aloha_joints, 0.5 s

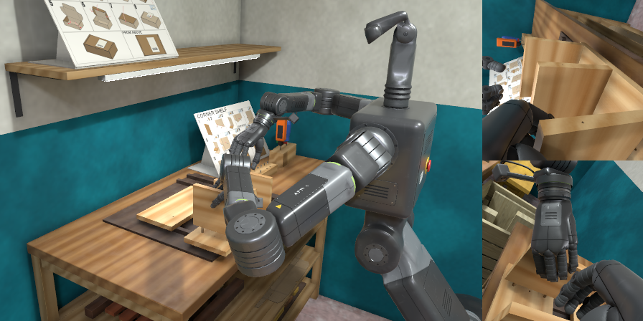R joints 90 31 -84 111 86 -53 5, 402 42 232, 3 10 -99, 25 96 10, 35, tips 14 22 124, 21 72 125, 5 72 125, -13 72 122, -28 74 109. L joints 42 66 -49 129 66 -47 -48, 423 180 159, 64 2 -77, 2 100 4, 22, tips 15 -28 125, 21 -64 125, 4 -64 125, -13 -64 121, -28 -63 109. Torso joints 314. Base. Camera -175 1117 689, 46 -82 -34, -87 -50 3
[0.737, 1.147, -0.853, 2.257, 1.153, -0.824, -0.836, 0.22, 0.015, -0.028, 0.125, 0.021, -0.064, 0.125, 0.004, -0.064, 0.125, -0.013, -0.064, 0.121, -0.028, -0.063, 0.109, 1.566, 0.541, -1.465, 1.930, 1.506, -0.919, 0.094, 0.37, 0.014, 0.022, 0.124, 0.021, 0.072, 0.125, 0.005, 0.072, 0.125, -0.013, 0.072, 0.122, -0.028, 0.074, 0.109, 0.314, 0.000, 0.000, 0.000]

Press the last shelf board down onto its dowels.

[0.900, 1.007, -0.873, 2.029, 1.446, -1.082, -0.884, 0.36, 0.015, -0.022, 0.125, 0.021, -0.071, 0.125, 0.004, -0.072, 0.125, -0.013, -0.072, 0.122, -0.028, -0.074, 0.109, 1.566, 0.541, -1.465, 1.929, 1.506, -0.919, 0.094, 0.36, 0.014, 0.022, 0.124, 0.020, 0.071, 0.125, 0.005, 0.072, 0.125, -0.013, 0.072, 0.122, -0.027, 0.074, 0.109, 0.314, 0.000, 0.000, 0.000]
